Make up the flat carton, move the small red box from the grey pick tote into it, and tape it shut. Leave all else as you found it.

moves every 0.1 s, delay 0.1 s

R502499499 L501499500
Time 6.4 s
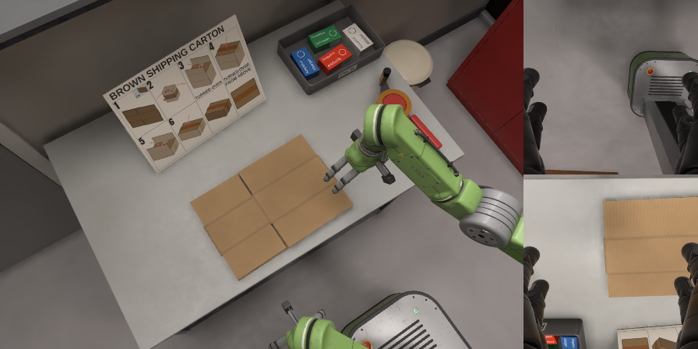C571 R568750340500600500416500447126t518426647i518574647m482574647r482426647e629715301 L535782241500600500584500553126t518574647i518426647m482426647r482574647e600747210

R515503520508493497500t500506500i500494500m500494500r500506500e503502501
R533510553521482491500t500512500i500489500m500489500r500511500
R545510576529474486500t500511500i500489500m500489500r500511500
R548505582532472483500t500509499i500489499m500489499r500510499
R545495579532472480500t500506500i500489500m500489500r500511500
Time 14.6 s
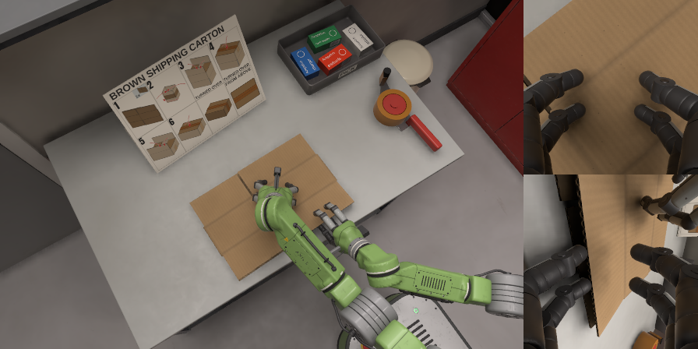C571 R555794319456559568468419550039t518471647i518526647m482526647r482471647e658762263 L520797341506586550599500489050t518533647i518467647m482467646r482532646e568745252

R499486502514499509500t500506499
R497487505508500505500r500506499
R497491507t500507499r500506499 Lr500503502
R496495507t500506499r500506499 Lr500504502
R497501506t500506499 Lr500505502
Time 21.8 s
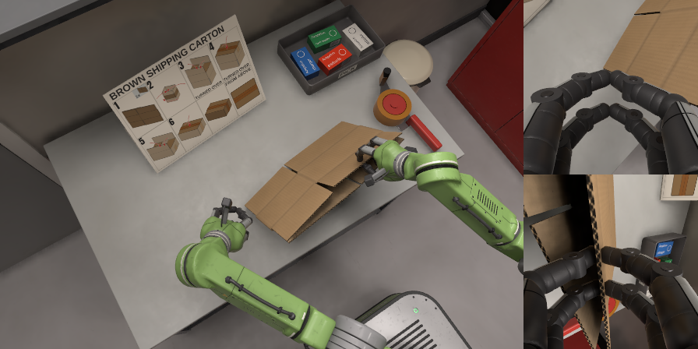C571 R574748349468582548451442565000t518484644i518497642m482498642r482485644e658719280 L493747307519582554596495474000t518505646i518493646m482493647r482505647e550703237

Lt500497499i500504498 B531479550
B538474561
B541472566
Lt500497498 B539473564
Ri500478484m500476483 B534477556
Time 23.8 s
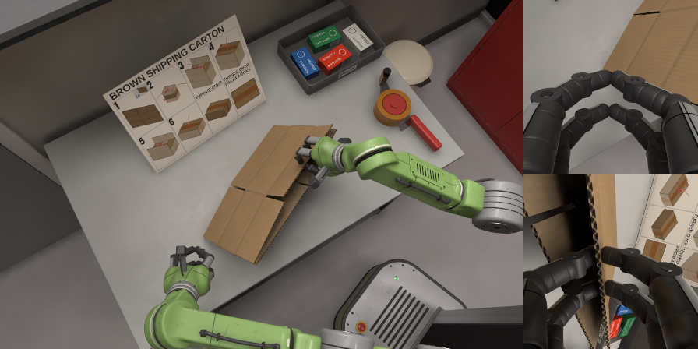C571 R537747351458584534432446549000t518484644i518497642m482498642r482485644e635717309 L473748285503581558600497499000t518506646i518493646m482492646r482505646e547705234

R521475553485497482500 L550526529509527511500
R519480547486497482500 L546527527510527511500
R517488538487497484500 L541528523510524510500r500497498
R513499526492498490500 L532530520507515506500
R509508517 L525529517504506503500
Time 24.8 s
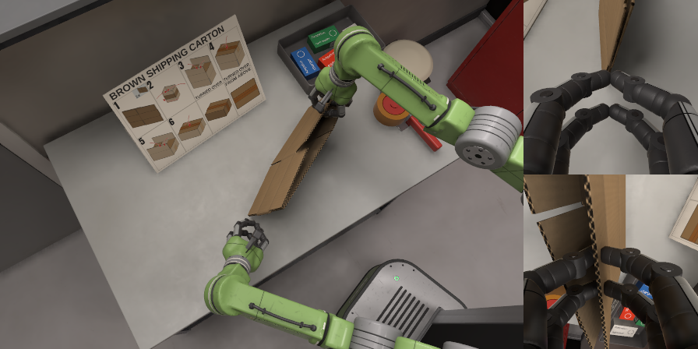C571 R549740380490599507417488554000t518484644i518497642m482498642r482485644e620689334 L503770305518572567585523453000t518506646i518493646m482493646r482506646e565725238

R500496497501501500500 L506497508499500498500
R501494496501503500500 L511495515498500496500
R502495497 L512495517498500497500
R502497499500501500500 L512497514
R501496499 L515499504500497498500
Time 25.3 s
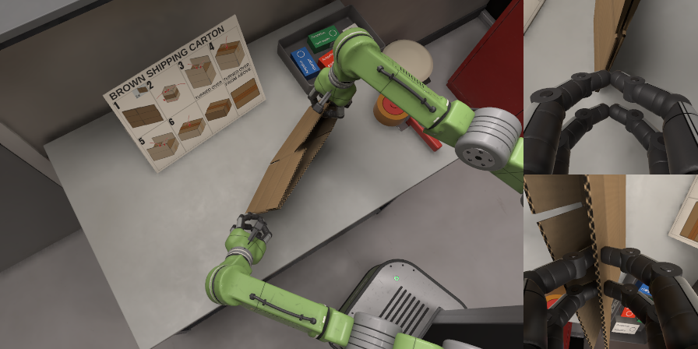C571 R548739379490599508418487556000t518484644i518497642m482498642r482485644e620688333 L506769310521572566586518452000t518506646i518493646m482493646r482506646e565724240

R499494498 L521501494499494495500
R496492496500501500500 L530501488498490491500t500488495i500516492m500516492r500484492
R494492494500502501500e491497501 L538500486496488487500t500480489i500528483m500528484r500472483e516509494
R493494493499503501500r500523489e491501501 L545500488495486484500t500476486i500533478m500532479r500467478e533515489
R492498493499503501500 L550500493494484483500t501479488i500532480m500530481r500470480
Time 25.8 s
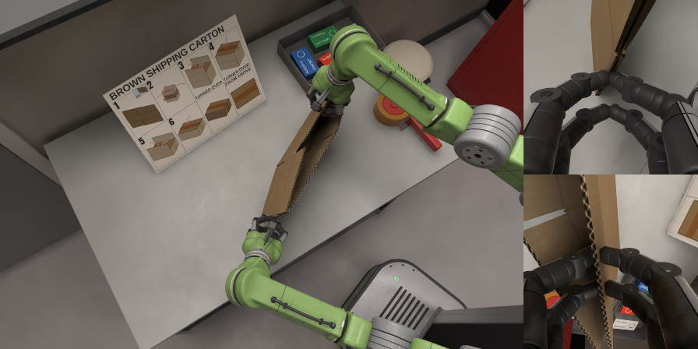C571 R547736379491599509419488557000t518483644i518496642m482499642r482485644e618686333 L517770307521572566593506463000t518504645i518493646m482494645r482504645e576729237

R491501494 L553498500493484482500t501481489i500530482m500528483r500472482
R491501494499502501500 L552493506493484482500t501480488i500531481m500529482r500471481
R491504494499503501500 L552492514492483482500t501478487i500532480m500530481r500469480
R491507493500503501500 L550492520492482482500t501477486i500533479m500531480
R490509493 L545494528494482486500t501476486i500534478m500533480r500467479
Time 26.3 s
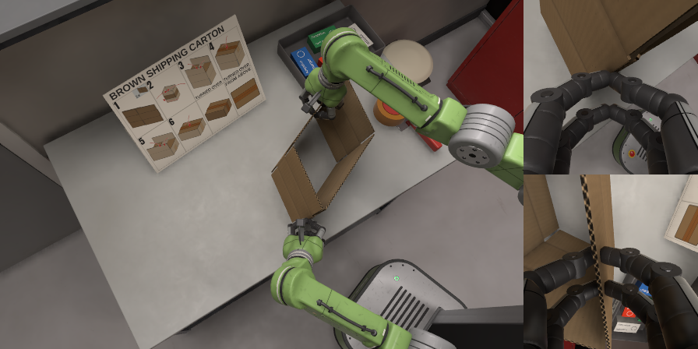C571 R542736377492599508421488560000t518483644i518497642m482498642r482485644e614685333 L542769307523574563597475494000t517504645i518493646m482494645r482504645e596734231

R490511492 L539498533497481491500
R486511485 L528503531500481496500t501478487i500533479m500532480r500468479
R483510477 L518507527501480500500t501482490i500528484m500527485r500473484
R486507471 L512506526501480505500t501486493i500523488m500521489r500478488
R492503470 L511504527501480509500t501490496i500517493m500515493r500484493
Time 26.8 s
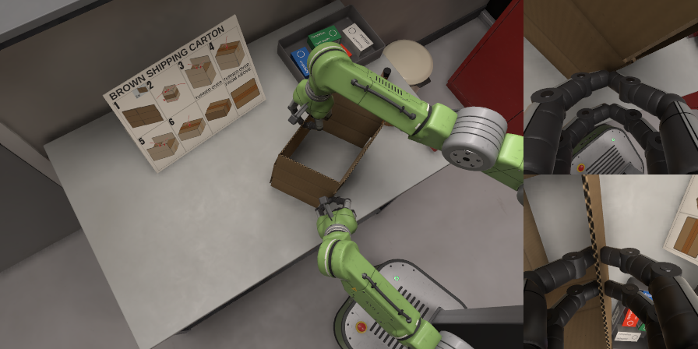C571 R535741371492599509422488561000t518483644i518497642m482498642r482485644e610684331 L559770323512574566588462527000t518502645i518493646m482494646r482504646e607735229

R497502472 L509502527500481510500t501495498i500510496m500509496r500491496
R501500475 L506500526500483509500
R503500481 L503498522500487503500t500494497i500512495m500510496r500489495
R503500487 L501498515501491498500t500492496i500513494m500512495r500487494
R502502499499501500500i500480485r499521490 L500500501501499499500t500491496i500515493m500513494r500486493
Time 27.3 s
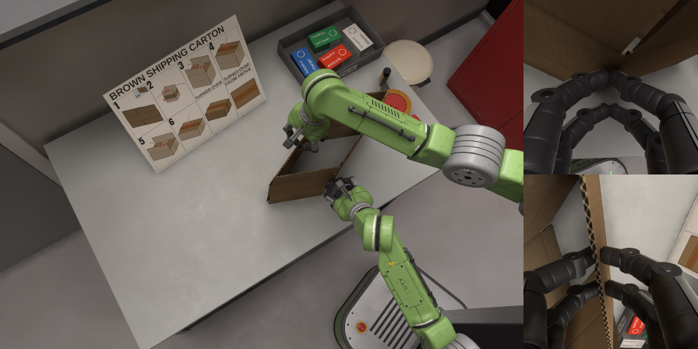C571 R533742358491599510422487561000t518483644i518496642m482499642r482486644e610687324 L561771336482575564580473554000t518504646i518492647m482493646r482505647e610737229

R500503509 L499501488501508501500t500491495i500516493m500515493r500485492
R500502520t501519491i499481486m499474482r499520491 L497502476500516498500t500490495i500517492m500516492r500484492
R502500527 L495502468500520492500t500489494i500518491m500517491r500483491
R506500529 L491499468500522490500t500488494i500519490m500518491r500482490
R509501528t500514494i500485490m500481488r500517493 L488498469500521491500t500487493i500521489m500519490r500480489e483498509
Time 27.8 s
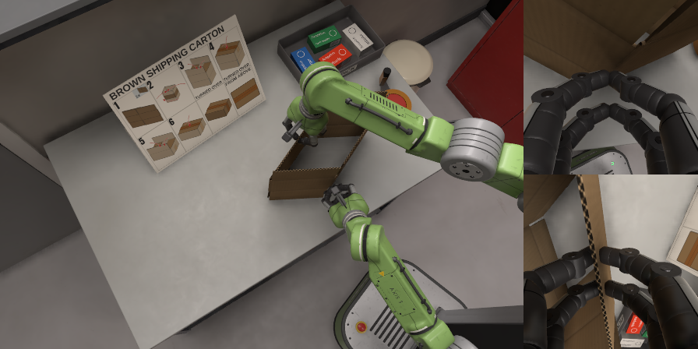C571 R533742364492599509422488562000t518483644i518496642m482499642r482486644e609685327 L560772329496575566585468542000t518503646i518493647m482494646r482504647e610736227

R507501523501500502500t500505498i500494497m500493496r500506498 L487498473500518495500t500486493i500522489m500521490r500479489e482498509
R503502518502500503500t500499500i500501500m500501500r500499500 L488498477500514498500t500486492i500523488m500522488r500478488e485498506
R498501513503500505500t500499500m500501500r500499500 L491499478500509500500t500485492i500524487m500523488r500477487
R494499509504500505500t500498500i500501499m500501500r500499500 L493500476499506500500t500485491i500525486m500523486r500476485
R495488505503500504500t500498500i500502500m500502500r500498500 L493500472499505500500t500491495i500516492m500515492r500485492
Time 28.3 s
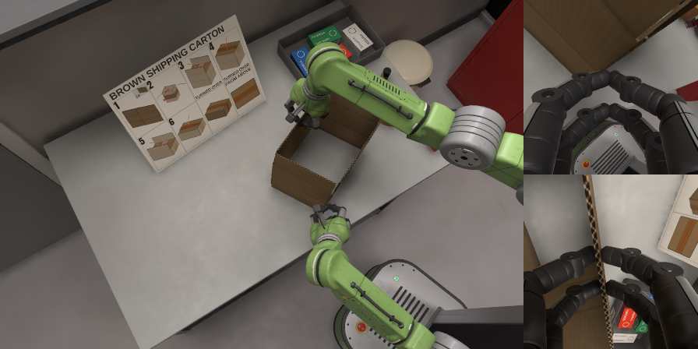C571 R534742375488599511423484561001t518481645i518498642m482501642r482484644e610685333 L555771315519574565590461517000t518503646i518493647m482494646r482504647e604735229

R498477502t500497500m500502500r500498500 L492500470500506500500t501498499i500505498m500504498r500495498
R500479500i500501500m500502500 L494499479t501499499i500504498m500503498r500497498
Rt500501500r500500499 L498499491t500499499m500503498
Rt500501501i500506502m500506502r500500501 Li500504498
Ri500515503m500514503
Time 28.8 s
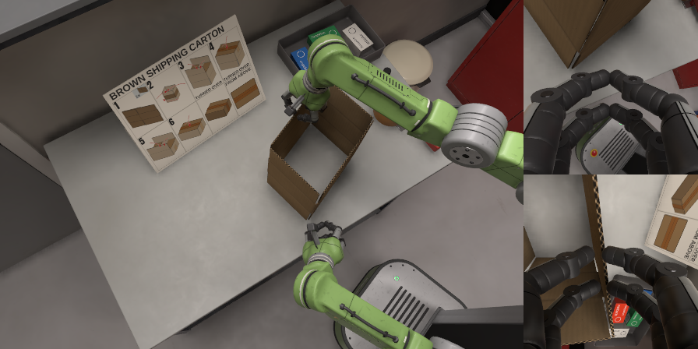C571 R532736377485598513423480561006t518478645i518500642m482503643r482482644e610683333 L552771305524574563591461511000t518505646i518492647m482493646r482505646e604735227

Rt500500501i500518503m500515503r500498502
Rt500500501i500515502m500512502
R503499500m500507501r500498501
Ri500504501m500504501 L501500500
R503499499i500502501 Lm500503498r500497498
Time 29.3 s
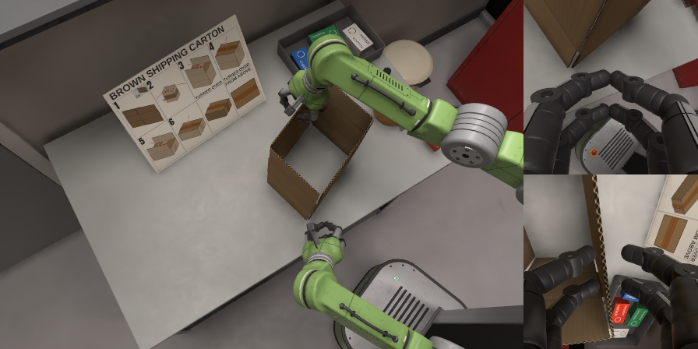C571 R532736377485598513423480561023t518479646i518519646m482519646r482480646e610683333 L552771305524574563591461511000t518505646i518493647m482493646r482505646e604734227

hold
R502499499
hold
R508493502499501501500t500504500i500495500m500495500r500504500 L495494504500504503500
R519484507496502502500e512502507 L484485511500512508500
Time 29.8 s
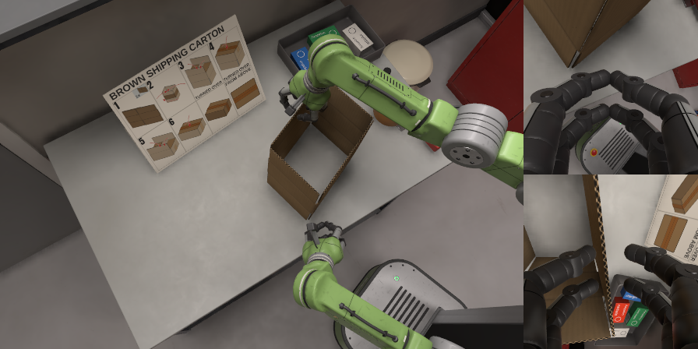C571 R533735377485598513424480561024t518480646i518520647m482520647r482480646e611683333 L551771305524574563592462509000t518505646i518493647m482492645r482505646e603734228

R531481515492504504500t500504500i500495500m500495500r500504500e522503514 L475477518501518511500
R541487522486506507500t500504500i500495500m500495500r500504500e529504522 L472475521501520512500t500498498
R549496526481508509500t500504500i500495500m500495500r500504500 L472475521501520512500
R554503528479508512500t500504500i500495500m500495500r500504500 L472475520502520512500e461481527
R553510526479507513500t500504500i500495500m500495500r500504500e526506517 L473475519502520511500e461481527
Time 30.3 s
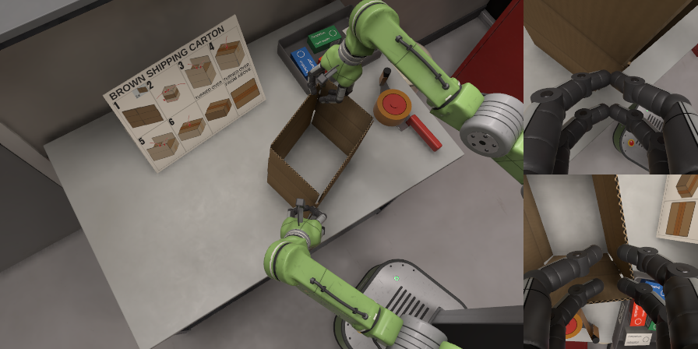C571 R552730387472596492433487573010t518487646i518512647m482512647r482486646e627687342 L536759315530578555595481476000t518506645i518493646m482492645r482505646e583726241

R549518523480506512500t500504500i500495500m500495500r500504500 L472475519502520511500
R543528518482506511500t500504500i500495500m500495500r500504500 L471475519503520511500
R538542513483505510500t500504500i500494500m500495500r500504500 L471476518503520510500
R527538507487504507500t500504500m500496500r500504500 L478480514502516508500
R514521503t500504500r500504500 L489489507501508505500
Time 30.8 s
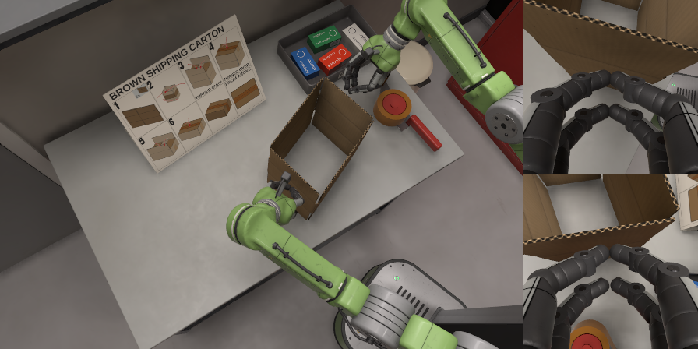C571 R571744395455583469441498581000t518492646i518506647m482506647r482491646e641694350 L523749323534581547584497446000t518506645i518493646m482492645r482505646e568715251

Rt500504500r500505500
Rt500504498i500492497m500493497r500506498
Rt500504498r500506497
Rt500504498
Re499507501
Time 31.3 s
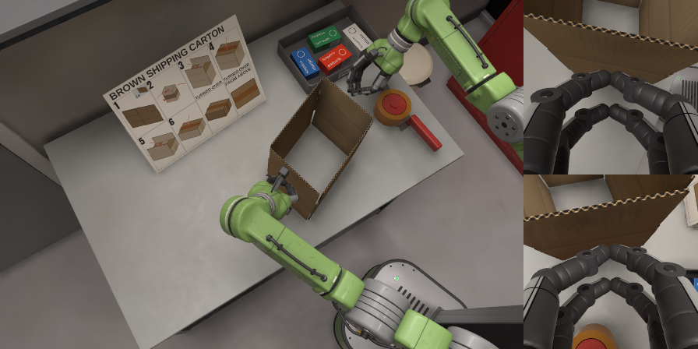C571 R572747396453582467442500582000t518493647i518505648m482505647r482493647e644696351 L522747324533582547582499442000t518506645i518493646m482492645r482505646e565711254

R499500499 L500499499
Ri500494497
Rt500504498r500505498
hold
Rm500494497 Li500503498
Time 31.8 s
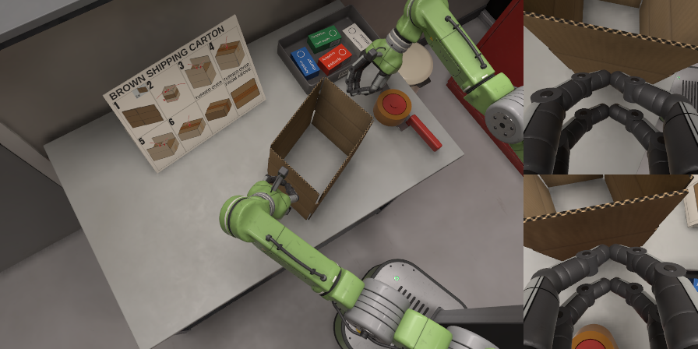C571 R572747396453582467442500582000t518493647i518505647m482505647r482493646e644697351 L521747324533582546582499443000t518506645i518493646m482492645r482505646e565711254

R500498496 L502499500
R494499488t500503498i500495497 L508499509
R488498479m500495498 L515498518501500500500i500503499
R484496475500494500500r500504498e490503493 L519496522e503500506
R483495475500488500500 L519496522
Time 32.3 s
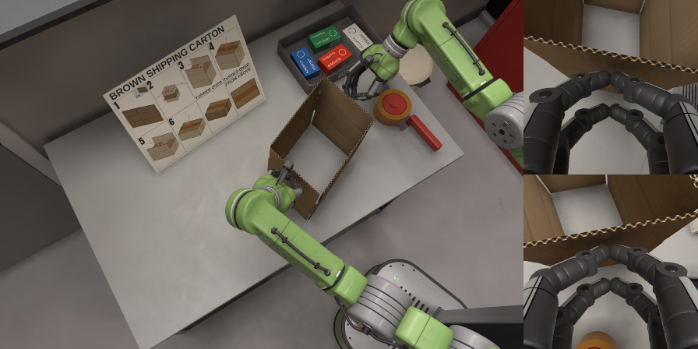C571 R569747391453582467442500581000t518493646i518505647m482505647r482493646e643698348 L525747329533582547582500442000t518506645i518492646m482492645r482505646e566711255

R482500475499483500500 L519499523t501495498i500509496m500509496r500491496
R481505475499482500500t500506498i500489495m500490495r500510496 L520504525t501487493i500521488m500521489r500479488
R482511476500483500500t500515492i500476486m500477486r500523487 L519511523t501478487i500532479m500532479r500468478
R485514478500485500500t500523486i500466477m500467476r500533478 L516515520500500501500i500532479
R488517481501491499500t500523486m500467477r500533478 L513517515499500502500m500531480r500468479
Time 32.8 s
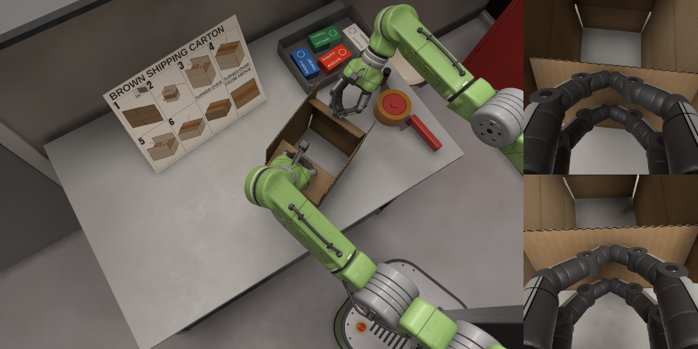C571 R560749379465582455422500562000t518494646i518505646m482504646r482494646e634696348 L534749341533582547582500443000t518504644i518494645m482494645r482504645e570712261

R491516484503496498500i500467478 L512516512498500502500t500478488
R495511489t500523487i500466478 L509512508498500501500i500532479m500532480
R497507493
Li500533479
Ri500466477 Lr500468479
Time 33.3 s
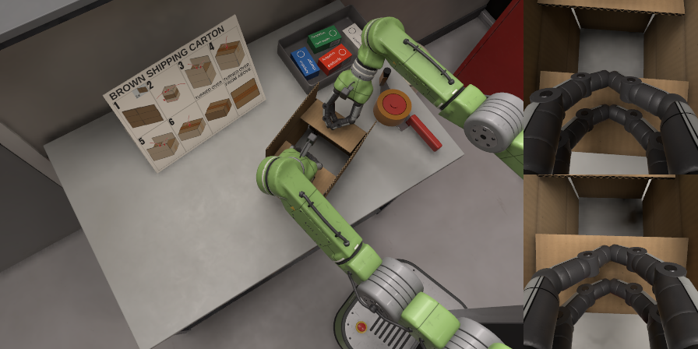C571 R557753375469584456418500557000t518495646i518504646m482503645r482494645e630697347 L537754346531584545582500442000t518503645i518493645m482494645r482504645e572713264

Lt501478487i500534479m500533480r500467479
Rt500519489i500471481m500472482r500528483 Lt501479487i500533479m500532480r500468479
Rt500513493i500480488m500481489r500519490 Lt500484491i500526485m500525486r500475485
R501504497500500500500t500505497i500490495m500491496r500509496 L501503499t500491494i500517491m500516491r500485491
R498512492502501499500t500500499i500497498m500498499r500502499 L503511501498501501500t500498498i500507497m500505497r500495497
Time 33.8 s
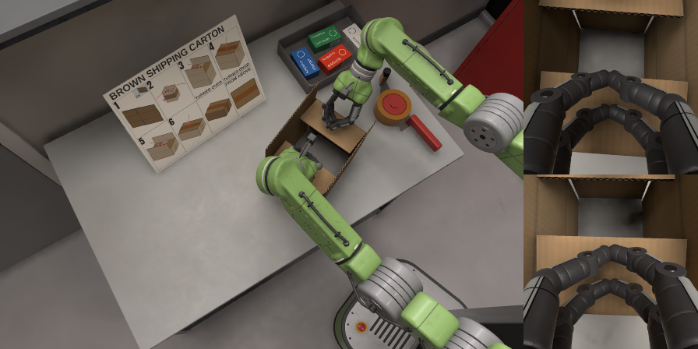C571 R557754374469584456418500557000t518495646i518505646m482504645r482494645e630697347 L537754346531584545582500443000t518503645i518493646m482494645r482504645e572713264

R495522487504501497500i500497498m500498499r500501499 L505522503495501503500t500501499i500502499m500501499r500499499
R496531488507501494500t500501499m500498499 L505531502492501505500
R499535494510500492500i500497499m500498499 L502534500490500508500t500500499
R504534502513500490500 L498532495487500510500m500502499r500498499
R508529507514500489500 L495528490485500511500
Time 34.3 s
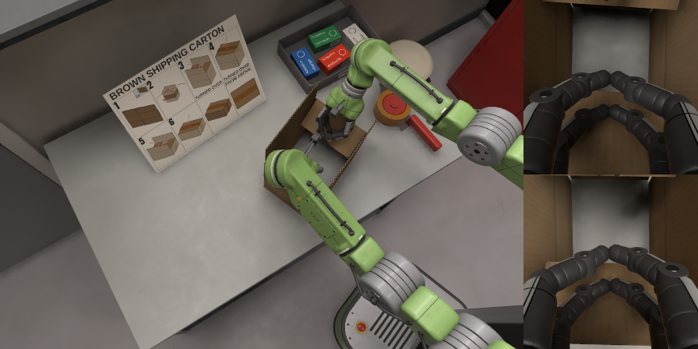C571 R555766371476591467419500558000t518492646i518505646m482505646r482492645e629703342 L538766347524591533581500441000t518506645i518493646m482493645r482505645e574715267

R510520510514500490500 L493520488487500510500
R509513508512500492500 L494513489489500509500t500498500
R506505505 L496505492
R504499502 L499498496i500503499
R501484499495500504500 L502484500503499498500t500498499
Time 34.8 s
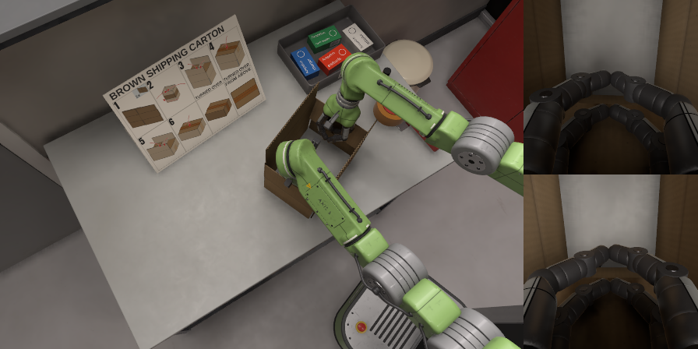C571 R558773376489598484419500558000t518492646i518505646m482505646r482492645e627706338 L535774342512598516581500441000t518506645i518493646m482492645r482506645e576714271

R499468497489500508500 L504467503508499494500e495496496
R498456495486500511500e507489513 L504457504511500492500
R499455494485500512500e507491513 L503456503511500492500
R500456492486500512500m500497499e507487512 L502457503510500492500e493489498
R499457491488499511500 L501458504509500493500t500498499
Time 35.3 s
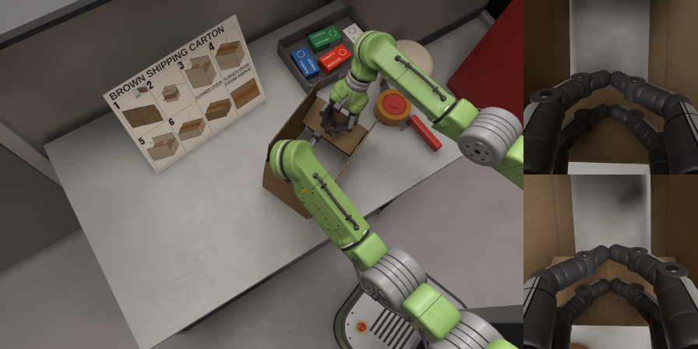C571 R557756373475591466419500559000t518492646i518505646m482505646r482492645e630703341 L536757345520593530581501442000t518506645i518493646m482492645r482506645e574712269

R500461489489499511500 L499462504508501493500
R500461488489499511500 L496462505508500493500t500502501i500500501m500497502r500503502
R504465484488499511500 L493466506508500493500t500501501
R507468479488499511500r500503499 L489469509508500494500m500498501r500502501
R512473472490499512500 L483473512508500495500t500499500i500501500m500501500r500499500
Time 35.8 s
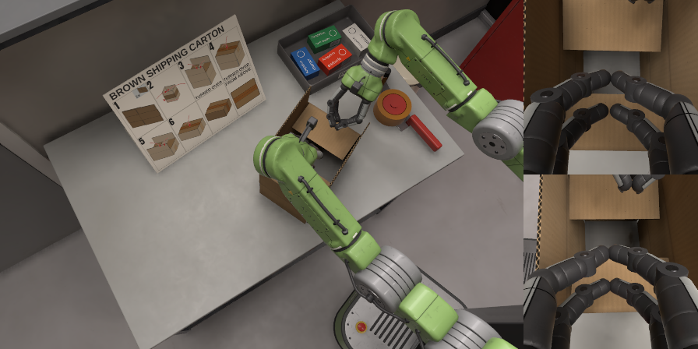C571 R557738367460576450419495558000t518492646i518505646m482505646r482492645e635697342 L534738348531585542581500442000t518507646i518492647m482490647r482508647e569705268

R515477467492499512500t500503499 L478478516507500495500i500502500m500502500
R519483462493498512500i500496498 L473483518506500496500t500498500m500503500r500498500
R520487460493498512500 L471486520506500496500m500503500
R516491470494498508500 L478491514505499498500t500500499i500504498m500502499r500498499
R508495485m500496499 L490495505t500490495i500518491m500515492r500484492
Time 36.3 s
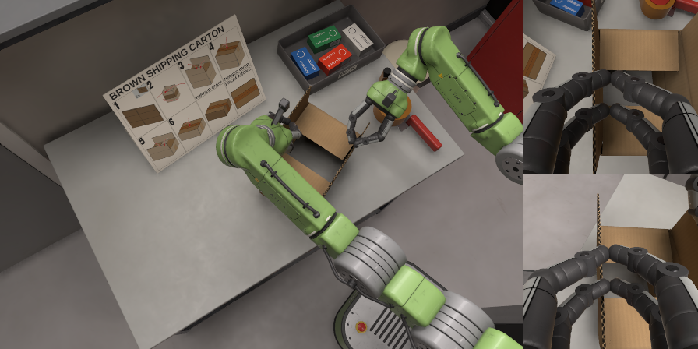C571 R565728350446560441420486559000t518492646i518505646m482505646r482492645e648703331 L521729358539577551581499441000t518506647i518493648m482492647r482507647e557688274

Lt500481489i500530481m500527483r500472482
Lt500482490i500527483m500525485r500474484
Rt500502499 Lt500490495i500517491m500515493r500485492
Lt500497498i500506497m500504498r500495498
R501499499500500501500r500504499 Lt500500499i500503498m500501499r500499499
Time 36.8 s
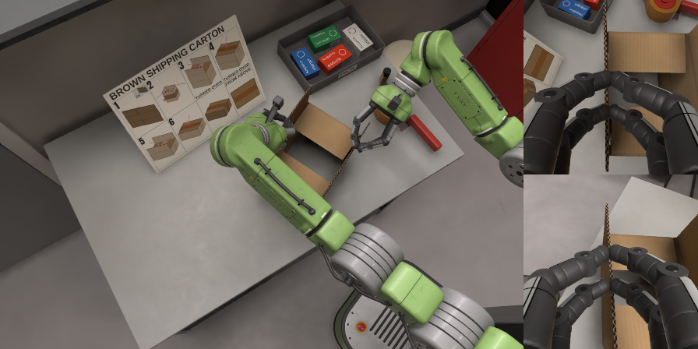C571 R566728348447558439419487558000t518492646i518505646m482505646r482492646e650704329 L520729359537576552581500442000t518506646i518495646m482494645r482504645e555685274

Ri500497499 L503499498t500500499i500502499m500501499r500499499
hold
L503499498
hold
hold
